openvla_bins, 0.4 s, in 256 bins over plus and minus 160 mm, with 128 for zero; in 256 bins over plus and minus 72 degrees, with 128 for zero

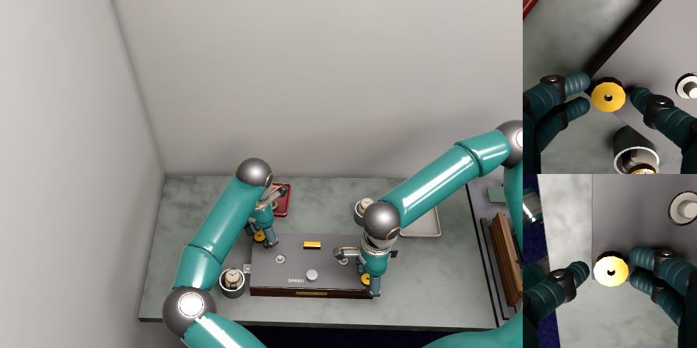R 235 232 1190, 5 62 79, -6 -78 62, 32, tips 0 -26 145, 12 23 146, -12 24 147. L -4 145 1268, 5 61 79, 59 62 -51, 33, tips 0 26 145, 12 -24 146, -12 -24 146. Base. Camera 1963, -4 -61 -79

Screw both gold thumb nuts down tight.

128 128 128 124 71 56 66 128 128 128 128 128 128 128 128 128 129 127 129 124 72 55 68 128 128 128 128 128 128 128 128 128 128 128 128
